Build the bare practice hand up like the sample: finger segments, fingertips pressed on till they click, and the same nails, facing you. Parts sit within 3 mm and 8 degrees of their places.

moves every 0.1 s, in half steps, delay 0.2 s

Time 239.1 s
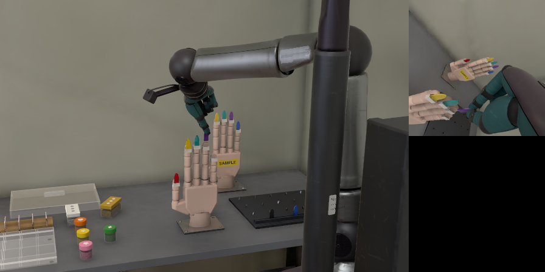C515 R502587586537590521481486597000t515538624i517550625m506545563r490543556l478542551e563529500

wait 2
R503506503494498499500
R502512505490498498500
R500516509490498498500
R499516508
R500514504
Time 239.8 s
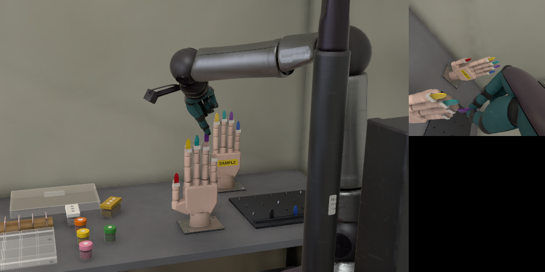C515 R502588587538591518480490597000t515538624i517550625m506545563r490543556l478542551e562529501

R501514503
R503516499
R503518499i501493498
R503514499
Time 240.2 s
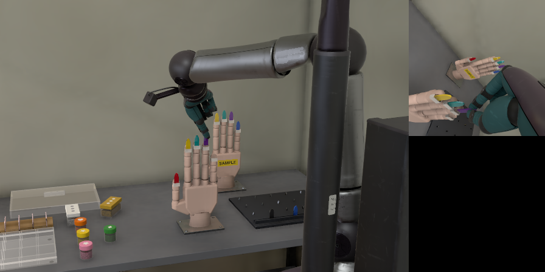C515 R501590587538591517480491598000t515538624i517550625m506545563r490543556l478542551e561529501

R503508499
hold
hold
hold
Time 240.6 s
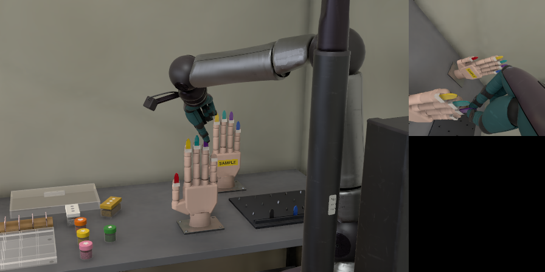C515 R501593587538591517480491597000t515539624i517551626m506545563r490543556l478542551e561529502

Rt502508498i501494498
Rt500503499i500498499
Rt500499500i500501500
Rt500497500i499503500
Rt500495500i499505500
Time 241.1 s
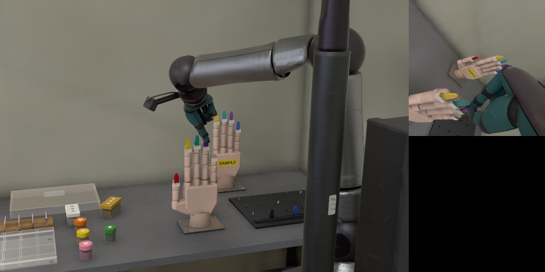C515 R501593587538591517480491597000t515539624i516552626m506545563r490543556l478542551e561529502

Rt501490500i499511499m500498503r500498504l500499504
Rt500494500i499509500m500499504r500499503l500499503
Rt500498500i499506500m500500506r500498507l501498506
R503498499m500500504r500500504l500500503
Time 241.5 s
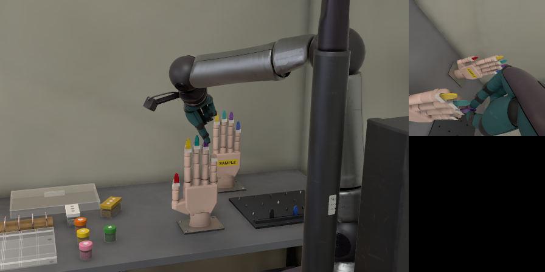C515 R501593587538591517480491597005t515532624i516559625m506544564r490542558l478541553e561529502

R503496499m500498505r500500504l500500503
R504492500m500498504r500500502l500500502
R509490500m500499504r500500502
R521492503
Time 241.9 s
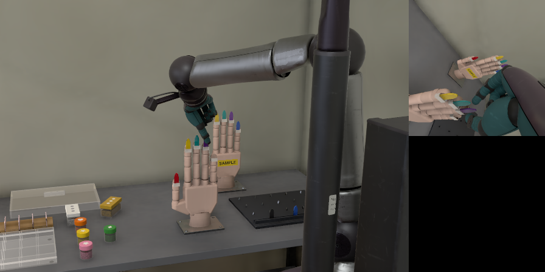C515 R501593587538591517480491597006t515531624i515563625m507543570r490541563l478540557e561529502

R547512508497500501500r500500502l501500501
R573538513m500501501r500499501
R597562518497502503500r500499501
R610574519497502503500r500499501l500499501
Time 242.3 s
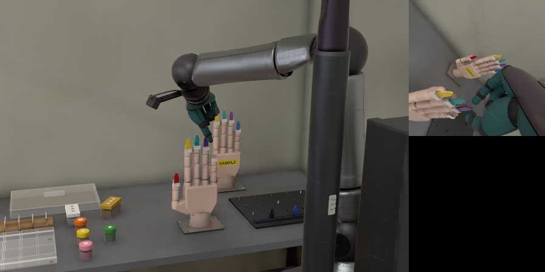C515 R507594588538591516480491598006t515532624i515563625m507543573r490541565l479540559e564529500

R614578519494502504500
R614578519
R614578519495500502500
R616580519495500502500
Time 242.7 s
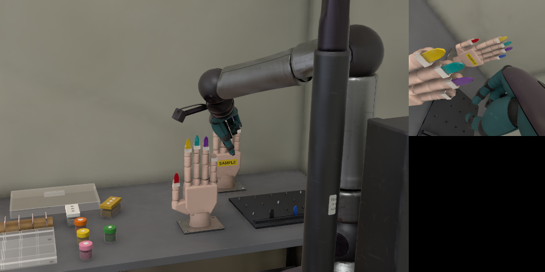C515 R524606592537592513481494598006t515532624i515563625m507543574r490540566l478539560e570529497

R616580519495500502500
R614580519494502504500
R613580518494502504500
R610582519495502502500
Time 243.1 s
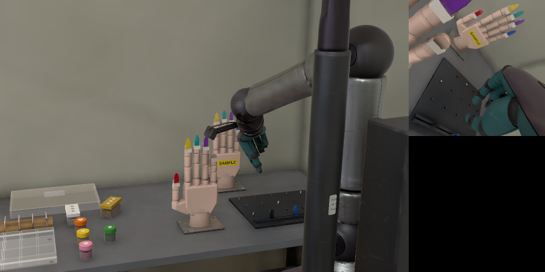C515 R540617594536593511481496598006t515532624i515563625m507543574r490540566l478539560e571529496

R600580516495500502500
R584576514
R560566507
R540554505
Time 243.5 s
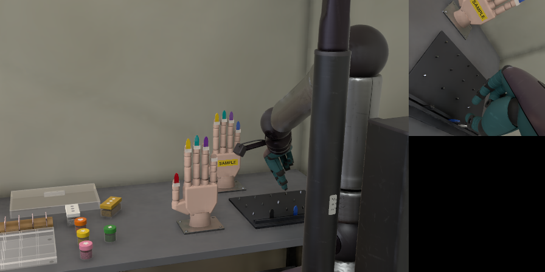C515 R556630597535593507482499598006t515532624i515563625m507543574r490540566l478539560e567529499

R522536501
hold
hold
hold
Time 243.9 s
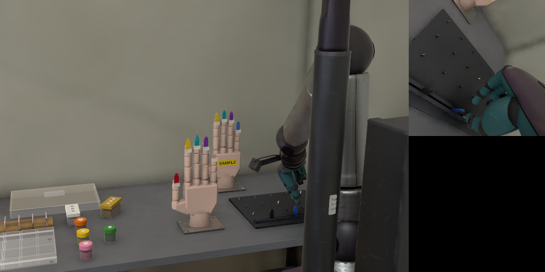C515 R563638598535594507482499598006t515532624i515563625m507543574r490540566l478539560e564529504

hold
hold
hold
R500498500
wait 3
R498510499
R498522499
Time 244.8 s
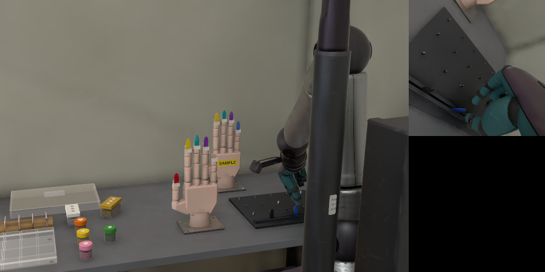C515 R563639598535594507482499598006t515532624i515563625m507543574r490540566l478539560e564529504

R499530497498500499500
R501528498e469506521
R501520498
hold
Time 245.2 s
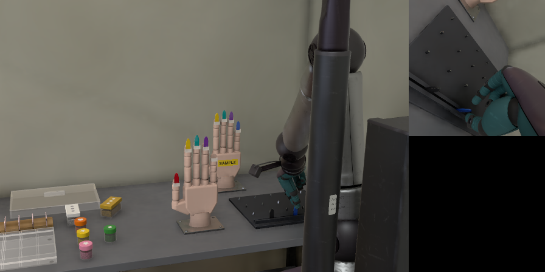C515 R562642598535593507482500598006t515532624i515563625m507543574r490540566l478539560e560530507

hold
hold
hold
Rt500504500i501495500
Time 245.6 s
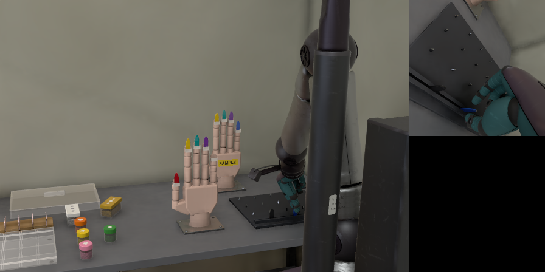C515 R562644598535593506482500598006t515532624i515563625m507543574r490540566l478539560e558530508

hold
Rt500504500i501495500
Rt500504500i500495500
Rt500504500i500495500
Rt500504500i501495500
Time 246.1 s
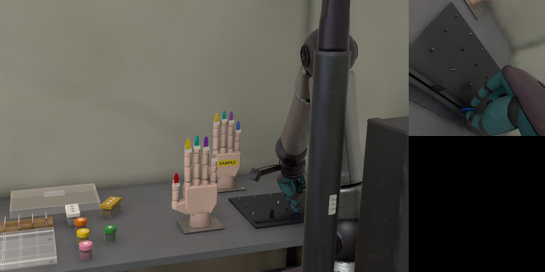C515 R562644598535593506482500598000t515536624i516557626m507543574r490540566l478539560e558530508

Rt500504500i501495499
Rt500504500
Rt500503499i500496499r500500499
Rt501507497i501492497m500500497r500500497l501501498
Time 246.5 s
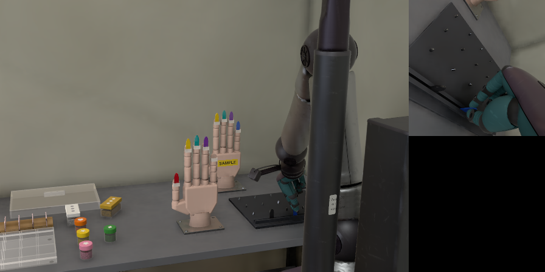C515 R562644598535593506482500598000t515539625i517553626m507543574r490540566l478539560e558530508

R501498498t501508497i502491497
R503488499t501509497i502490497m500500497r500500497l501501497
R498474499m500500497r500500497l501500497
R486456498502502501500m500500497r500500497
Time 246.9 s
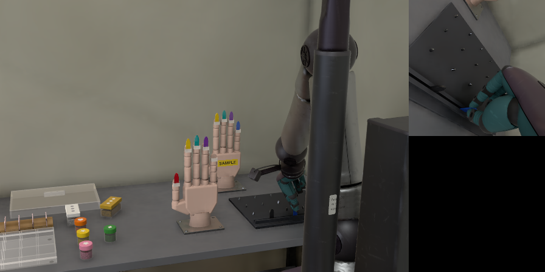C515 R562644598535593506482500598000t515540624i517552626m507543571r490540563l479540558e559530508

R466440493m500500497r500500497l500500498
R436426487504502502500m500500497r500500497l500500498
R410416481505500502500
R393408478507500503500m500500497r500501497l500501498
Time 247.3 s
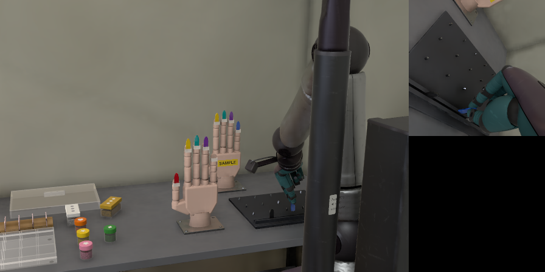C515 R558635597535594507483499598000t515539624i517552626m507544567r490540560l479540555e564529502

R386406475508502501500
R384404474510502502500
R384402476510502502500m500501498r499501499l500501498
R385400477509502504500
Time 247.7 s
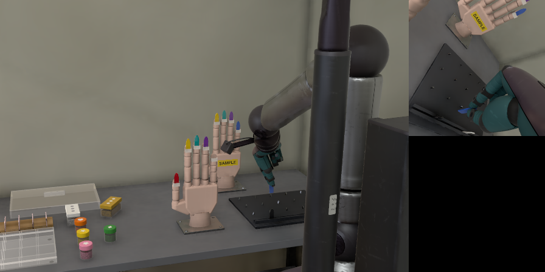C515 R540621594534593511483494598000t515539624i517552626m507544565r490541557l479541553e570529496

R387400478507502503500
R390400477507502503500t502509497m500501499r500501499
R392400478507500503500
R404410479507500503500
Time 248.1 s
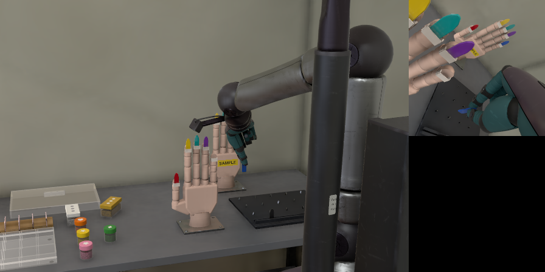C515 R522605591532593515484489598000t515539624i517552626m507545563r490542557l478541551e570529497

R420426484505500502500
R448464488
R474498495
R493514497
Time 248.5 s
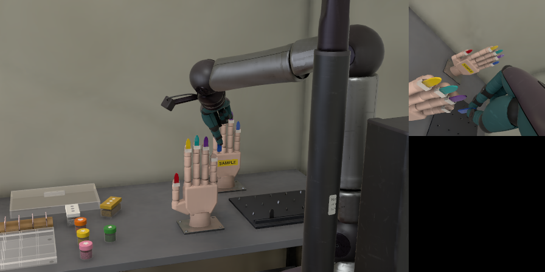C515 R508593589531593519484486598000t516539624i517552626m507545562r490542556l478541551e567529498

hold
R503506499
hold
hold
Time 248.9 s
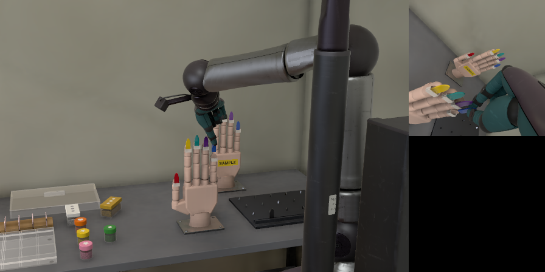C515 R506595588531593519484486598000t516539624i517552626m507545562r490542556l478541551e566529499

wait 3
R505506498502492501500
R505512498503486503500
R507516499
R504514502501492503500
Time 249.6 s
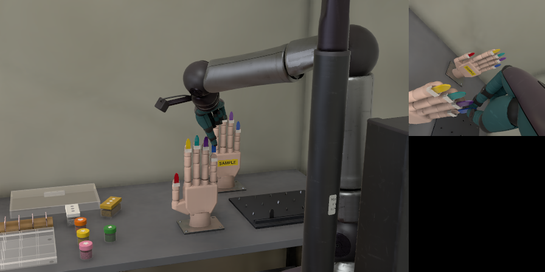C515 R506595588531593520483485597000t516539624i517552626m507545562r490542556l478541551e567529498

R501514503
R501516503
R502518501
R503518499
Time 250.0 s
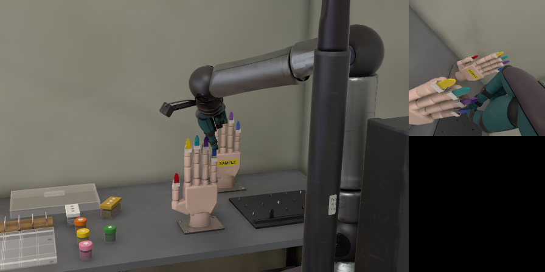C515 R507598589529593522478484596000t516539624i517552626m507545562r490542556l478541551e567529498

R503512499
hold
R503502499
hold
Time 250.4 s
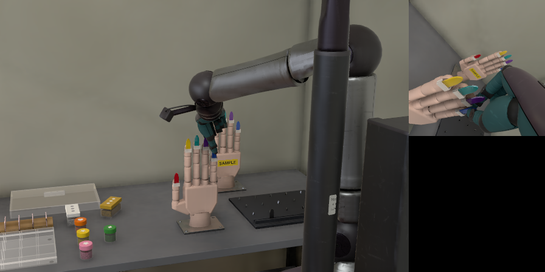C515 R507601589529593522478484596000t516539624i517552626m507545562r490542556l478541551e567529498

hold
hold
Rt501505499i500496499
Rt500499500i500499500
Rt500498500i500502500
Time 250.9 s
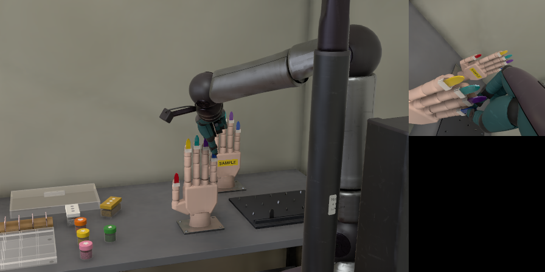C515 R507601589529593522478484596000t516539624i517552626m507545562r490542556l478541551e567529498

Rt500496500i500504500
Rt500490500i499514500m500499503r500499502l500499501
Rt500482499i498522498m500499506r500497503l501497503
Rt500487500i498517498r500499506l500498505
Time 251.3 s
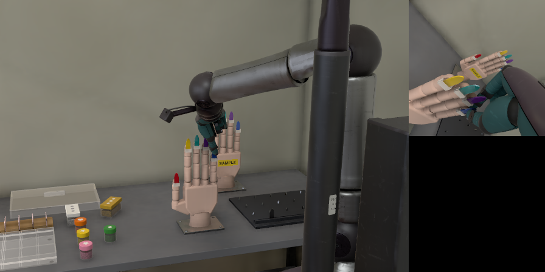C515 R507601589529593522478484596000t515536625i517553626m507545562r490542556l478541551e567529498

Rt500495500i499508499m500497505r500499504
Rm500500506r500500503l500500503
Ri500498501m500500505r500500502l500501503
R502496501r500500502
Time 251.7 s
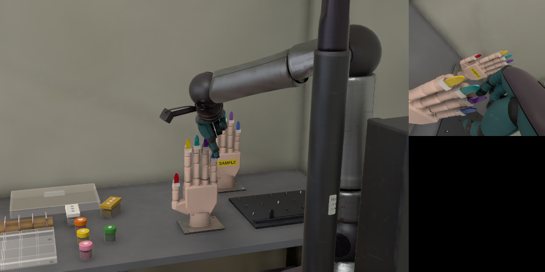C515 R507601589529593522478484596019t515523624i515571625m507543569r490540561l478539556e567529498

R502494501m499500502r500500502l501500502
R503480499r500500502
R502460496500498500500r500500502l501500501
R501434492497488497500r500500502l500500501
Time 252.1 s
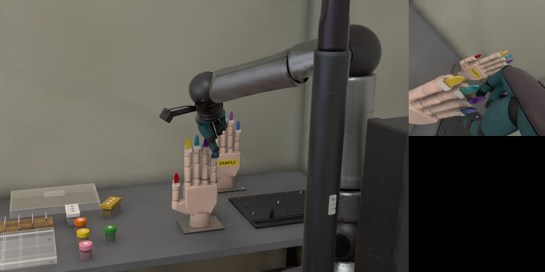C515 R507600589529593522478484596017t515524625i515570626m506543574r490540564l479539558e567529498

R499414482495474491500
R497406472491462485500
R494406464490456482500
R493410457489454482500
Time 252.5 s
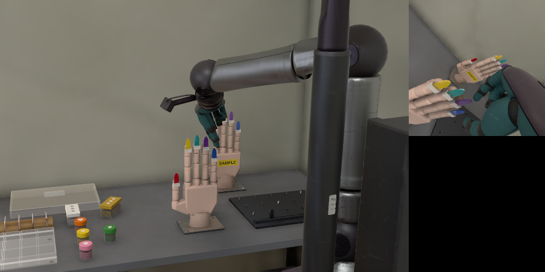C515 R506590587529593522471487595017t515524625i515570626m506543574r490540566l478539559e572529496

R491414452489454482500
R491430452491460485500
R493458457493472490500
R496482470496484494500
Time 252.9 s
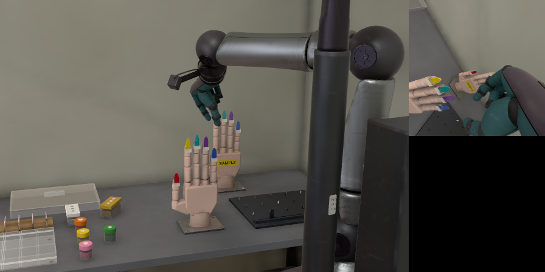C515 R505575580533591525445497583017t515524625i515570626m506543574r490540566l478539559e577529493

hold
hold
hold
hold
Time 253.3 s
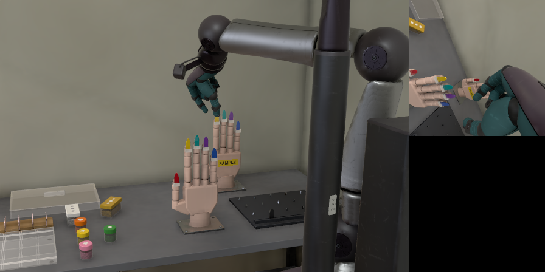C515 R504573576534591526439500579017t515524625i515570626m506543574r490540566l478539559e579529493

hold
hold
hold
hold
